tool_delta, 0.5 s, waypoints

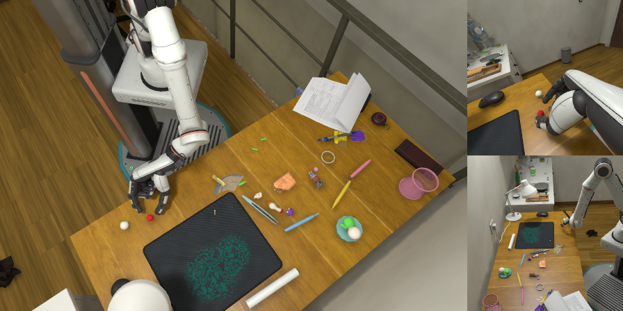R -270 971 265, -8 69 -72, -99 0 10, 21, tips 21 37 176, 22 96 177, 9 62 105, -14 57 93, -30 56 84. Camera 1759, 0 91 42, 100 0 0

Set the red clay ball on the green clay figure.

R492502529500499500494t500506500i500494500m500500497r500501498l500501498
